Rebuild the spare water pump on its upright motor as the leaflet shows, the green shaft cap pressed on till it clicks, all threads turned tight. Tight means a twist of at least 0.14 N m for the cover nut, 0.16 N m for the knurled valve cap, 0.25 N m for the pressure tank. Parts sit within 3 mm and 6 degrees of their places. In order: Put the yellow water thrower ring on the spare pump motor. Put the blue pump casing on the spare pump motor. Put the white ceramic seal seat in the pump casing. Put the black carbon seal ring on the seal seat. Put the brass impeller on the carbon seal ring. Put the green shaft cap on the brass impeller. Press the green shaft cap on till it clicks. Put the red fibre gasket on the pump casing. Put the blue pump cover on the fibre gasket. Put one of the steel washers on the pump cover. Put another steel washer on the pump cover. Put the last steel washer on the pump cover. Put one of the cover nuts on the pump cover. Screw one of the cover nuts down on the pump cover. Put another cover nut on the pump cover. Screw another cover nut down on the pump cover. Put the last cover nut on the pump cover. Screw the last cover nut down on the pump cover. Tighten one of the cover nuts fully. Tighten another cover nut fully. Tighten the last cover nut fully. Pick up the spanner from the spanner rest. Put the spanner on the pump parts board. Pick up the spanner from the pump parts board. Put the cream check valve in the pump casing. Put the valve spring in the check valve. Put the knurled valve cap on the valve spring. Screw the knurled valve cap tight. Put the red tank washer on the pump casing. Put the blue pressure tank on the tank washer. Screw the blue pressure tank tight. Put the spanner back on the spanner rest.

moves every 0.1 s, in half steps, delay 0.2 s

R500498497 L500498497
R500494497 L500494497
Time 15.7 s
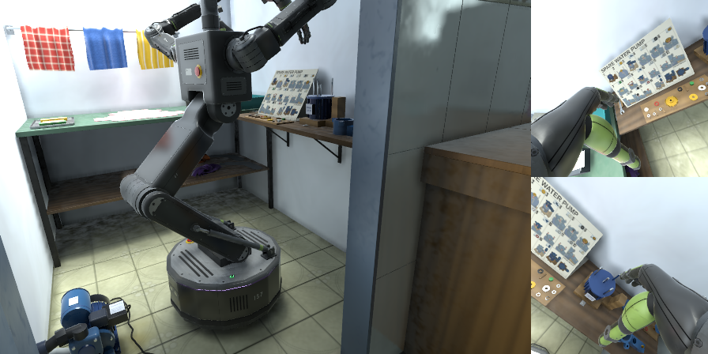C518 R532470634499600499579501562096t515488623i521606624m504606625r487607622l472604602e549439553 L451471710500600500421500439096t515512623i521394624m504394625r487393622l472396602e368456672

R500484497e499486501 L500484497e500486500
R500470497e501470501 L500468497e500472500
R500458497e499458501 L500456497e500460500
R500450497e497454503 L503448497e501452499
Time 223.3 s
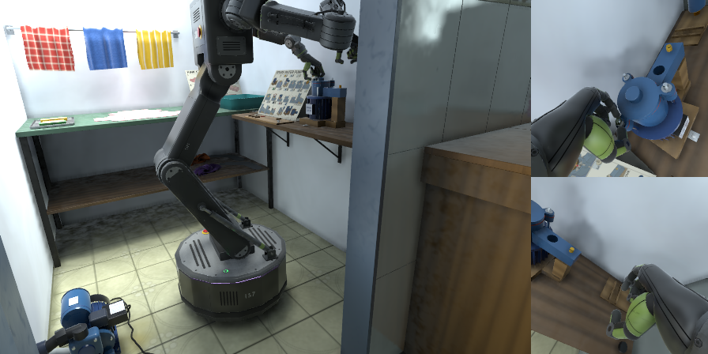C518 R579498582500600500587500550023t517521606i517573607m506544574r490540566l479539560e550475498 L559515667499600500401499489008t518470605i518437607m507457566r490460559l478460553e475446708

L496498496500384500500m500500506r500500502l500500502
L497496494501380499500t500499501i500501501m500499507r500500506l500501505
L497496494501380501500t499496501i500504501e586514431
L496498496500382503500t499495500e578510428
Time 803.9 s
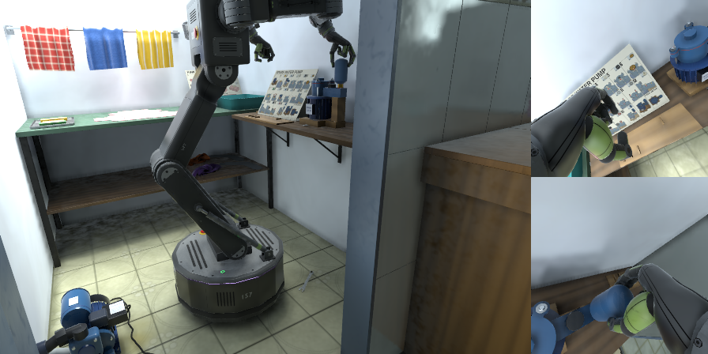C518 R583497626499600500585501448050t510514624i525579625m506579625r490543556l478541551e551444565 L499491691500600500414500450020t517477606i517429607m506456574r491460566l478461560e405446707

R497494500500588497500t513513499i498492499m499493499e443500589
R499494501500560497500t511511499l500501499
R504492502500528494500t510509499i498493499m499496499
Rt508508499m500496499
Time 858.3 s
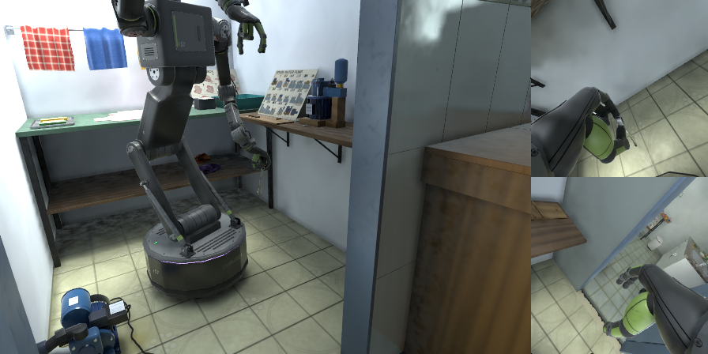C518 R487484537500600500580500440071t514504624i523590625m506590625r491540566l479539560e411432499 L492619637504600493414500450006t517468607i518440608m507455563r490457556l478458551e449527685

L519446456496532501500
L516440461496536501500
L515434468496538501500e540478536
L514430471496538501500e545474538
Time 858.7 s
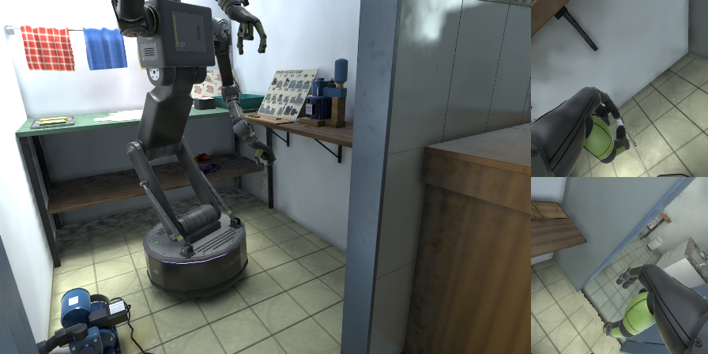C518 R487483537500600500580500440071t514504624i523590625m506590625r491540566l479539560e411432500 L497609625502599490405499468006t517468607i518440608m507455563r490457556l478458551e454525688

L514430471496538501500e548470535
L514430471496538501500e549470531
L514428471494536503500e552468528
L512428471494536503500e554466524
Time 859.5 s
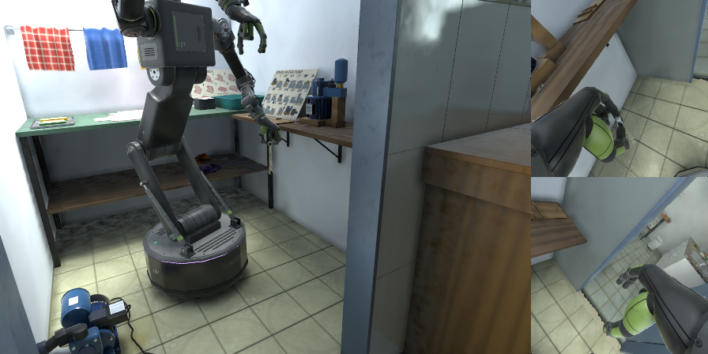C518 R487483537500600500580500440071t514504624i523590625m506590625r491540566l479539560e411432499 L503579612493599485403497524006t517468607i518440608m507455563r490457556l478458551e475511700

L514426471494536503500
L513426470496536501500
L513426470496538501500
L514428471496538501500
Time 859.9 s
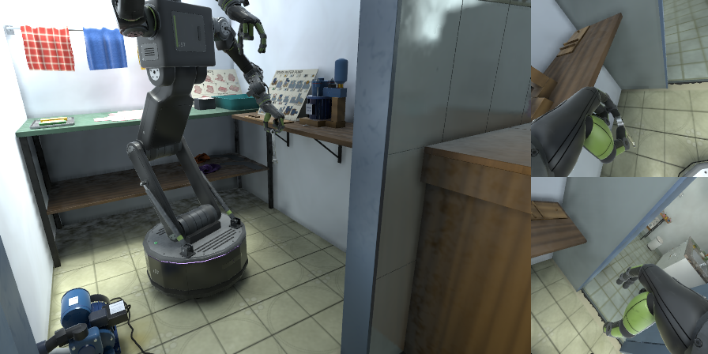C518 R487484537500600500580500440071t514504624i523590625m506590625r491540566l479539560e411432499 L506564605488598484413497550006t517468607i518440608m507455563r490457556l478458551e487503702

L511428474494536503500e551448494
L508426476494536503500
L507426483496538501500
L502426490496538501500
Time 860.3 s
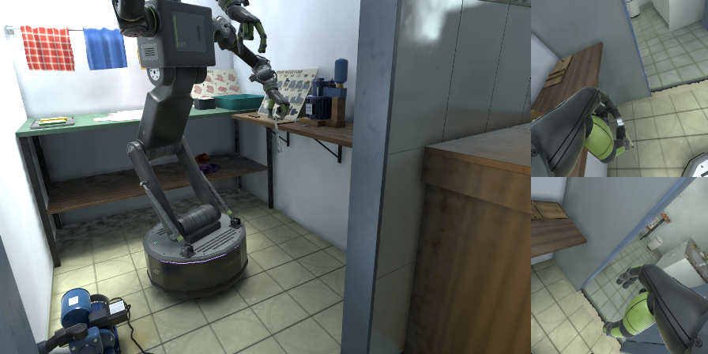C518 R487484537500600500580500440071t514504624i523590625m506590625r491540566l479539560e411432500 L509549599483597485430499572006t517468607i518440608m507455563r490457556l478458551e497492701

L494422500497538503500
L487418509497536505500
L482418519498536507500
L477418526500538506500t500497498i501506497
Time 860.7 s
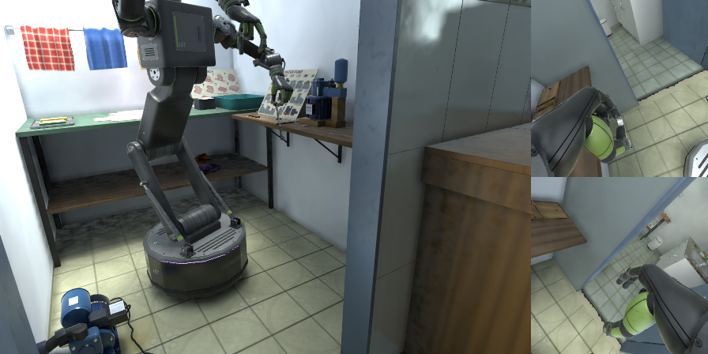C518 R487483538500600500580500440071t514504624i523590625m506590625r491540566l479539560e411432500 L509533598479597488453500588006t517468607i518440608m507455563r490457556l478458551e503481703

L476418530498538504500
L476422530498536504500
L479438524498528504500
L483456517500520503500
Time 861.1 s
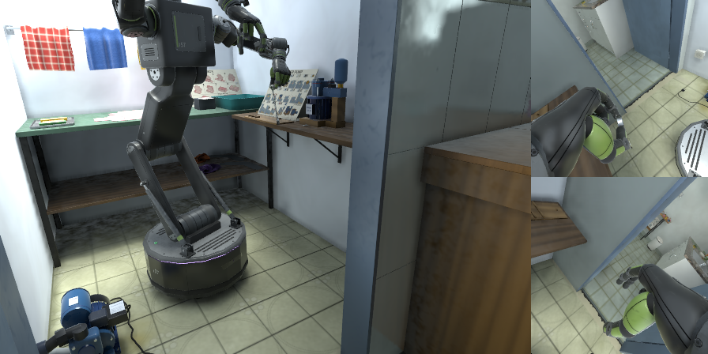C518 R487483538500600500580500440071t514504624i523590625m506590625r491540566l479539560e411432500 L504516604473596494479501598006t517468607i518440608m507455563r490457556l478458551e503470707

L490476509500510503500
L496490504501504501500
L497498500
hold
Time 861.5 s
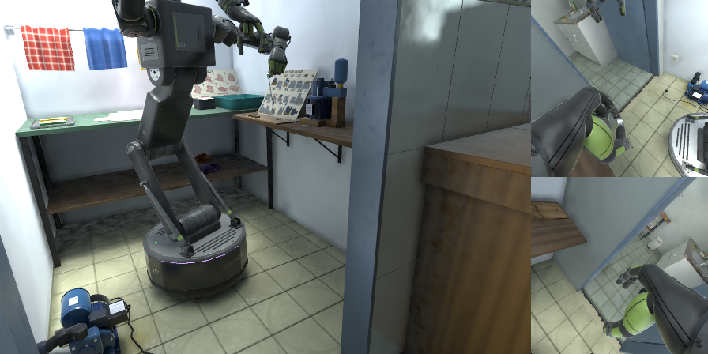C518 R487483538500600500580500440071t514504624i523590625m506590625r491540566l479539560e411432499 L502508608471596497491501600006t517468607i518440608m507455563r490457556l478458551e503467708

B500500501
B498503509
B495508524
B491513540
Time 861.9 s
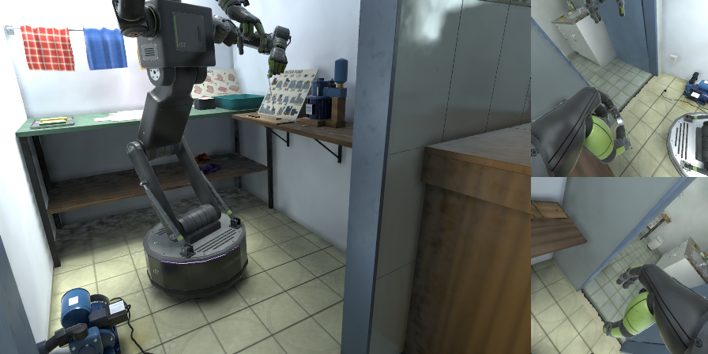C518 R487484538500600500580500440071t514504624i523590625m506590625r491540566l479539560e412432500 L502509608471596497491500600006t517468607i518440608m507455563r490457556l478458551e503468709

L500498508 B488517554
B485520563
B484522568
B484522568
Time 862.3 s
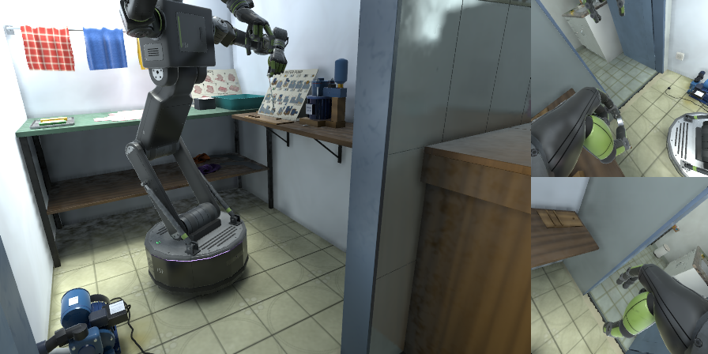C518 R499483560500600500588500453071t514504624i523590625m506590625r491540566l479539560e429432511 L502509632472596493476500597006t517468607i518440608m507455563r490457556l478458551e488468731

B486520563
B488517554
B491513540
B494508524
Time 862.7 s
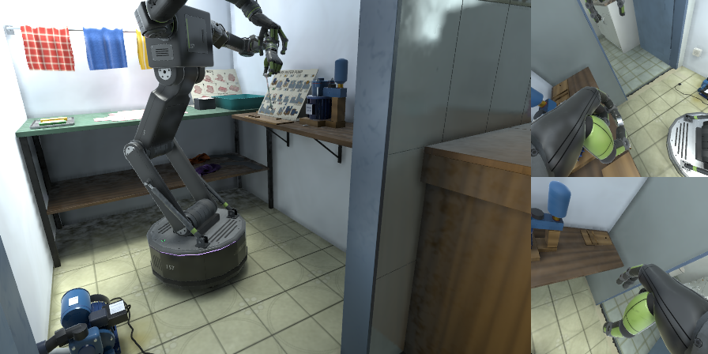C518 R507483588500600500595500469071t514504624i523590625m506590625r491540566l479539560e449432528 L499509659474596488460501592006t517468607i518440608m507455563r490457556l478458551e466468755

B499503511
B504502513
B508504527
B512508545
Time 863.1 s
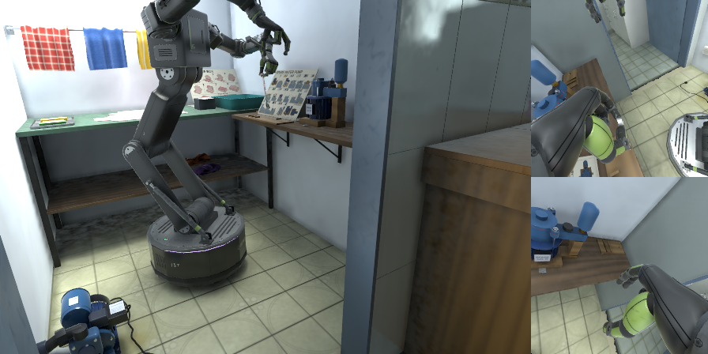C518 R509483598500600500597500475071t514504624i523590625m506590625r491540566l479539560e455432533 L496508668475596486454501589006t517468607i518440608m507455563r490457556l478458551e459468761

B515511558
B517513565
B518514568
B518513566
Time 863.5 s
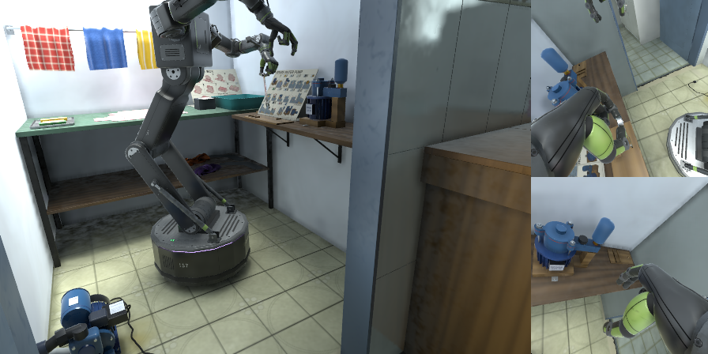C518 R523484619500600500600500491071t514504624i523590625m506590625r491540566l479539560e478432546 L498509686477596482440500580006t517468607i518440608m507455563r490457556l478458551e446468772

L496496496500500500500 B516511559
B512509547
B508506533
L495496497 B504503516
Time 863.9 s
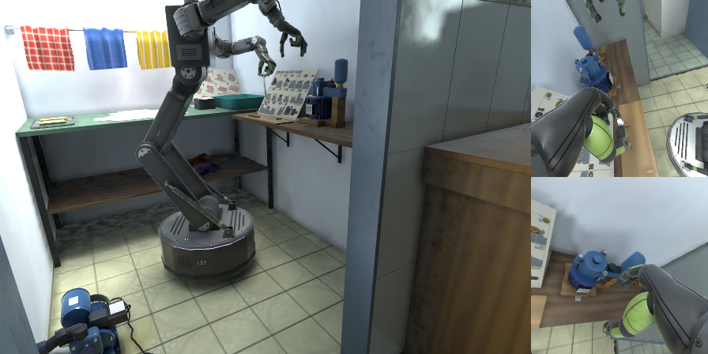C518 R532484642500600500600500508071t514504624i523590625m506590625r491540566l479539560e501432564 L496509705480596478428500569006t517468607i518440608m507455563r490457556l478458551e430468781

hold
hold
hold
hold
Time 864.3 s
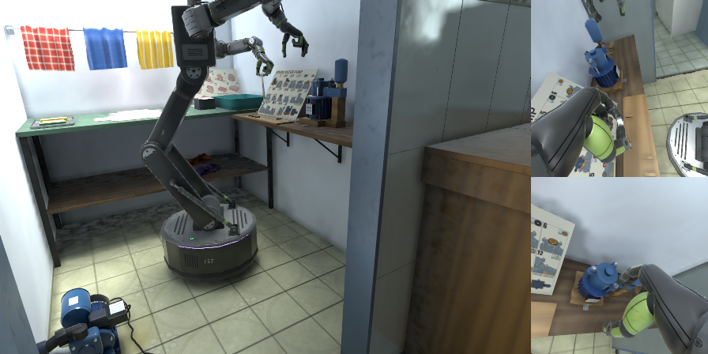C518 R533483648500600500599500512071t514504624i523590625m506590625r491540566l479539560e504432568 L495509709481596478425500566006t517468607i518440608m507455563r490457556l478458551e427468782

hold
hold
hold
hold
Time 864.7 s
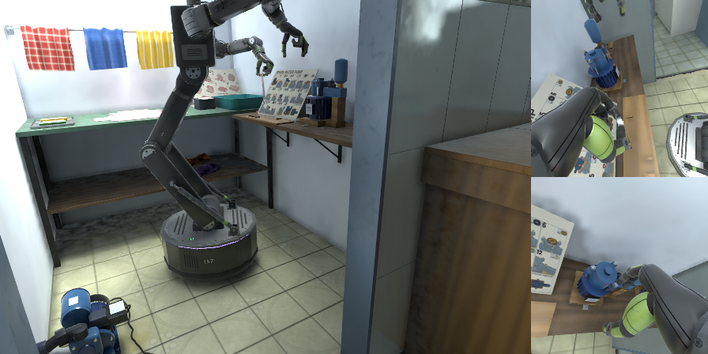C518 R533484648500600500599500512071t514504624i523590625m506590625r491540566l479539560e504432568 L495509709481596478425500566006t517468607i518440608m507455563r490457556l478458551e427468782

hold
L486502515500502500500
L474506534499502501500
L465510550497504503500
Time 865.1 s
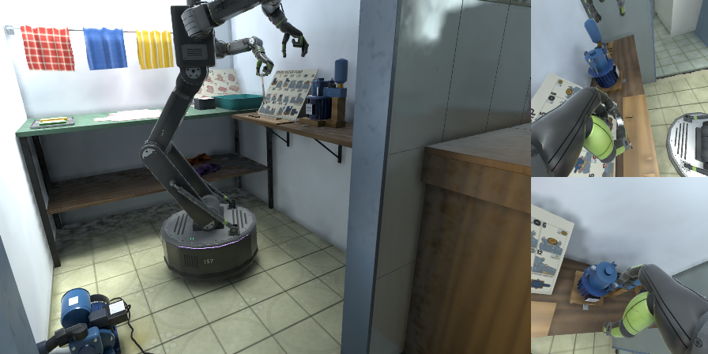C518 R533483648500600500599500512071t514504624i523590625m506590625r491540566l479539560e504432568 L495509709481596478425500566006t517468607i518440608m507455563r490457556l478458551e425466782

L459512559496504504500
L455514564496504504500
L457514563497506503500
L457514563497506503500
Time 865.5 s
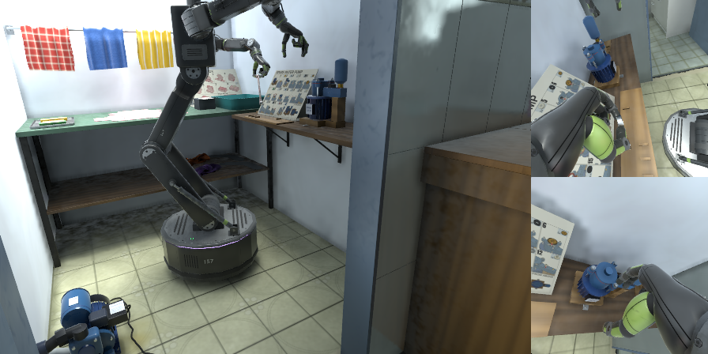C518 R533483648500600500599500512071t514504624i523590625m506590625r491540566l479539560e504432568 L487512721478595476427500568006t517468607i518440608m507455563r490457556l478458551e414452784

L457514563496506504500
L457514560496506504500
L461512556497506503500
L467510551498504504500
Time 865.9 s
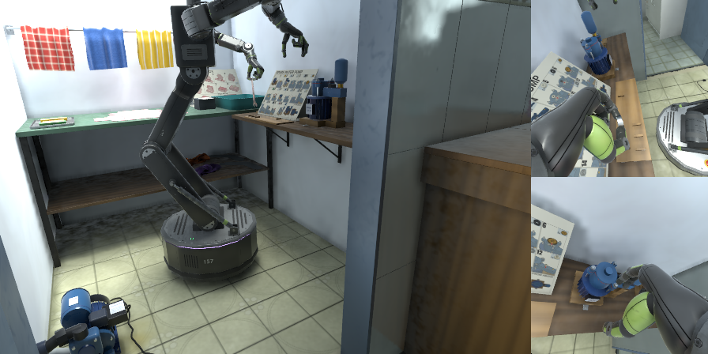C518 R533483648500600500599500512071t514504624i523590625m506590625r491540566l479539560e504432568 L478515735475593474429501571006t517468607i518440608m507455563r490457556l478458551e407440782

L471508545497504505500
L472508544497504505500
L474508542498504504500
L474508542498504504500
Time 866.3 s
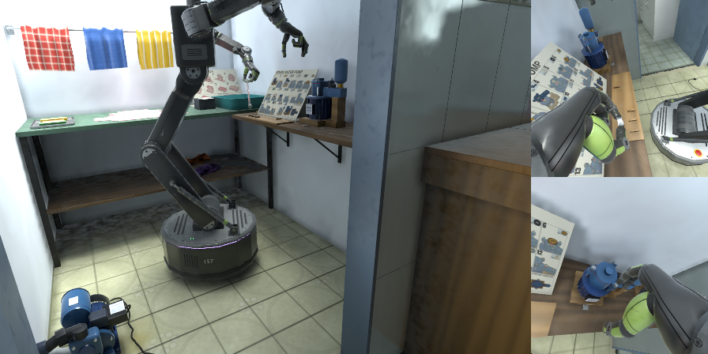C518 R533483648500600500599500512071t514504624i523590625m506590625r491540566l479539560e504432568 L471518746471592472431500573006t517468607i518440608m507455563r490457556l478458551e405438781

L475508544496506504500
L475508544496506504500
L475508544497504505500
L477506540498502504500
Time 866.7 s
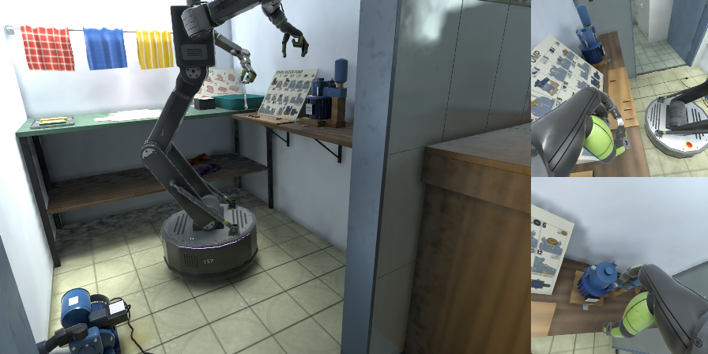C518 R533483648500600500599500512071t514504624i523590625m506590625r491540566l479539560e504432568 L466520756468590471434501575006t517468607i518440608m507455563r490457556l478458551e405438781

L480504531498502504500
L488502516
L496500504500502500500
hold
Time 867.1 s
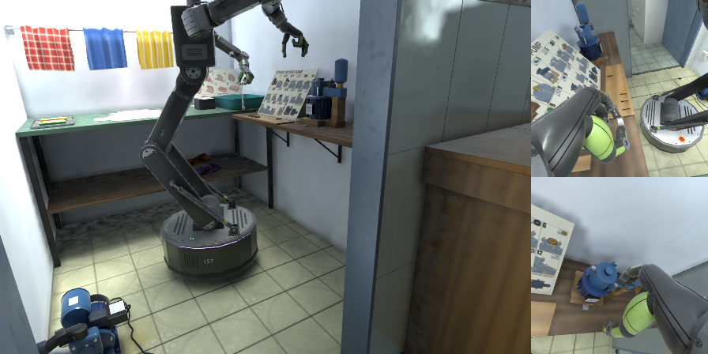C518 R533483648500600500599500512071t514504624i523590625m506590625r491540566l479539560e504432568 L462522764464588470435500576006t517468607i518440608m507455563r490457556l478458551e406439781

hold
hold
hold
L497496497
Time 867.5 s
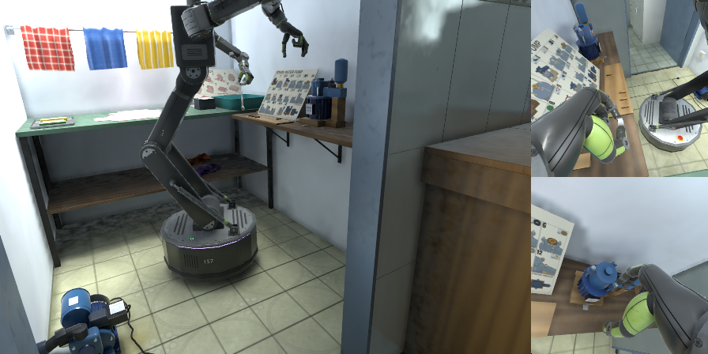C518 R533483648500600500599500512071t514504624i523590625m506590625r491540566l479539560e504432568 L461522764464588470436500577006t517468607i518440608m507455563r490457556l478458551e406440781

hold
L497496497
hold
hold
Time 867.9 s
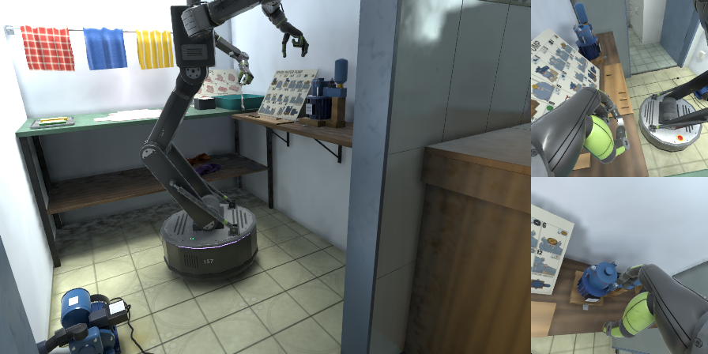C518 R533483648500600500599500512071t514504624i523590625m506590625r491540566l479539560e504432568 L461522764464588470436500577006t517468607i518440608m507455563r490457556l478458551e406439781

L499508499500498500500
L497518500500496500500
L500522500
L503518500
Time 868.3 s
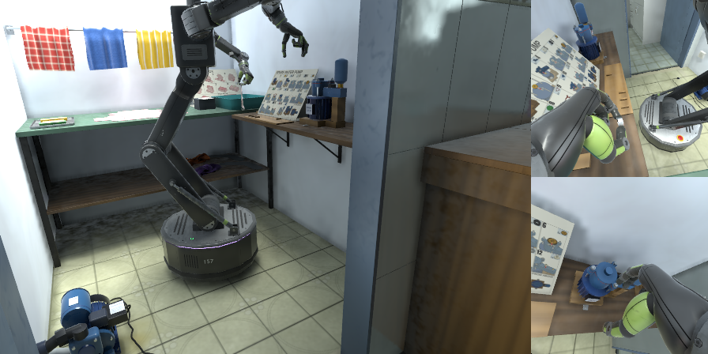C518 R533483648500600500599500512071t514504624i523590625m506590625r491540566l479539560e504432568 L461524764465588469435500576006t517468607i518440608m507455563r490457556l478458551e406440782

L505512503
L505506506
L511502509
L515500514501498499500
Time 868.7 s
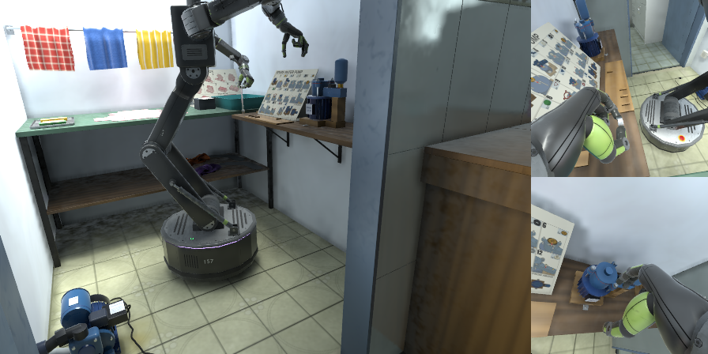C518 R533483648500600500599500512071t514504624i523590625m506590625r491540566l479539560e504432568 L462527765465588469434500576006t517468607i518440608m507455563r490457556l478458551e408443782

L516500515
L517500517501498499500
L517500517
L517500517501498499500
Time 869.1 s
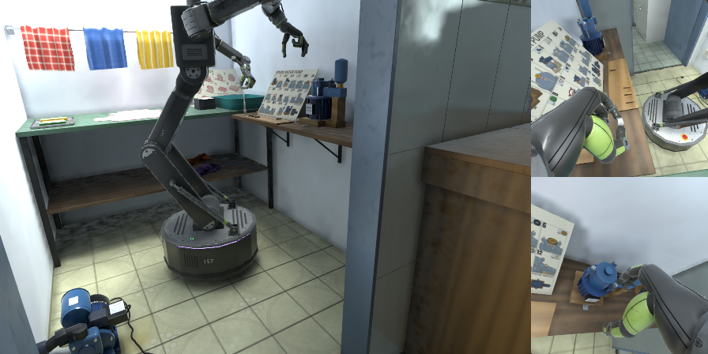C518 R533483648500600500599500512071t514504624i523590625m506590625r491540566l479539560e504432568 L466528768466589469434500575006t517468607i518440608m507455563r490457556l478458551e410447783

L517500517
L516500515501498499500
L516500515
L518500514501498499500
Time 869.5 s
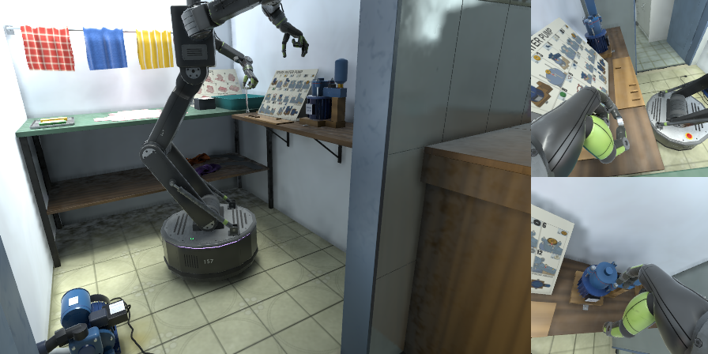C518 R533483648500600500599500512071t514504624i523590625m506590625r491540566l479539560e504432568 L470529772467589469433500574006t517468607i518440608m507455563r490457556l478458551e412451783

L519500515
L517500517501498499500
L516502518503498497500
L516504518506500495500
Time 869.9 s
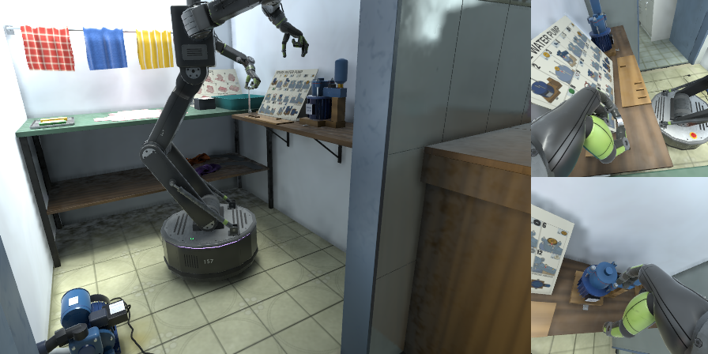C518 R533483648500600500599500512071t514504624i523590625m506590625r491540566l479539560e504432568 L474529776468589469432500573006t517468606i518440608m507455563r490457556l478458551e415455784

L517504519506500495500
L516506518504498496500
L516506518504498496500
L515506516504498496500
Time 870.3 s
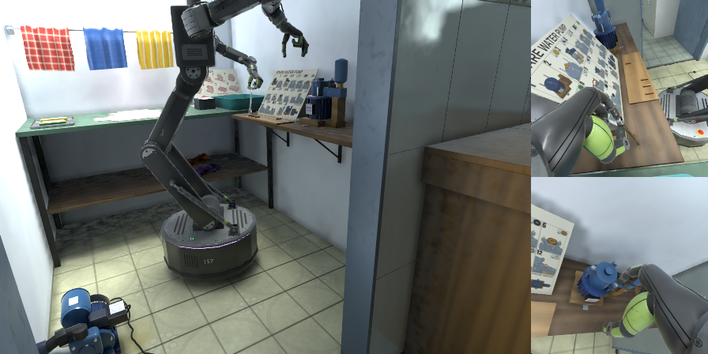C518 R533483648500600500599500512071t514504624i523590625m506590625r491540566l479539560e504432568 L479530781471591472431500572006t517468606i518440607m507455563r490457556l478458551e417459784

L509504510
hold
L497498497
hold
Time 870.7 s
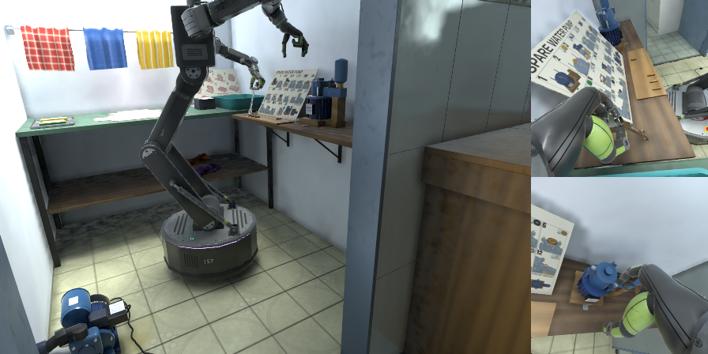C518 R533484648500600500599500512071t514504624i523590625m506590625r491540566l479539560e504432568 L482532784473592473430500572006t517468606i518440607m507455563r490457556l478458551e419461783

L499498499501500499500
L508504509504498496500
L519510521507494493500
L521514527509494492500
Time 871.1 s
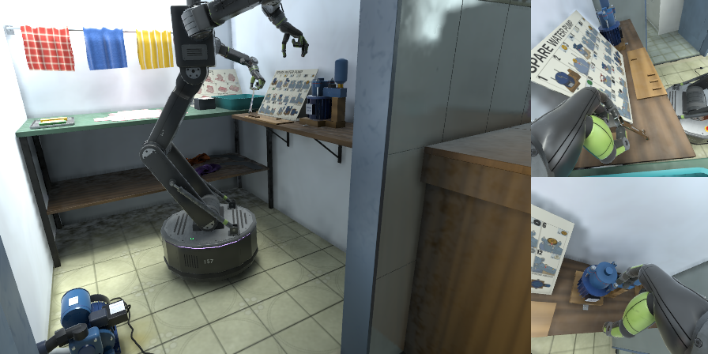C518 R533483648500600500599500512071t514504624i523590625m506590625r491540566l479539560e504432568 L482532784473593474430500572006t517468606i518440607m507455563r490457556l478458551e419461783

L520514525510494491500
L519514524510494491500
L517516522510496491500
L516516521510498491500
